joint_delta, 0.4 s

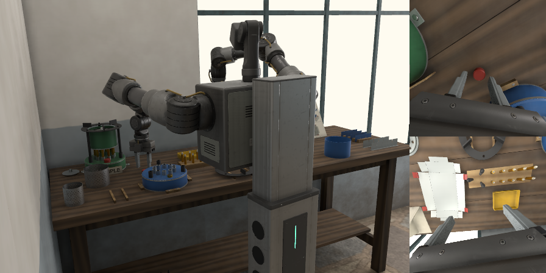R joints 124 18 -125 82 -72 35 149, 593 -222 241, 0 0 -100, 0 100 0, 110. L joints 102 16 -127 79 -59 17 104, 602 204 37, 0 1 -100, -77 -64 0, 48. Torso joints 680. Base. Camera -932 775 582, 83 -49 -25, -52 -86 -3

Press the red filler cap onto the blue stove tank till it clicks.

R500500500499500500500500 L488499501501505488504500
